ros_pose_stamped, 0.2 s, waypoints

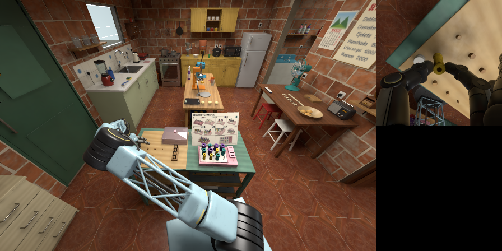R 769 429 945, 5 -8 -100, 46 -88 9, 18, tips 0 -22 175, 30 113 166, 0 19 177, -30 114 166. Base. Head -15 41. Camera 22 182 1765, 73 -20 -65, -27 -96 0
pose: {position: {x: 0.7690, y: 0.4290, z: 0.9451}, orientation: {x: 0.970, y: 0.240, z: 0.013, w: 0.043}}
gripper: {position: 0.0178}
thumb: {thumb_x: 0.0000, thumb_y: -0.0221, thumb_z: 0.1753}
index: {index_x: 0.0303, index_y: 0.1135, index_z: 0.1660}
middle: {middle_x: 0.0000, middle_y: 0.0190, middle_z: 0.1773}
ring: {ring_x: -0.0303, ring_y: 0.1137, ring_z: 0.1658}
base: {forward: 0.0000, left: 0.0000, turn_left: 0.000}
head: {pan: -0.268, tilt: 0.708}

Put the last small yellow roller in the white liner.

pose: {position: {x: 0.7658, y: 0.4214, z: 0.9836}, orientation: {x: 0.970, y: 0.239, z: 0.013, w: 0.043}}
gripper: {position: 0.0030}
thumb: {thumb_x: 0.0000, thumb_y: -0.0064, thumb_z: 0.1694}
index: {index_x: 0.0303, index_y: 0.1055, index_z: 0.1709}
middle: {middle_x: 0.0000, middle_y: -0.0036, middle_z: 0.1674}
ring: {ring_x: -0.0303, ring_y: 0.1057, ring_z: 0.1708}
base: {forward: -0.0001, left: 0.0000, turn_left: 0.000}
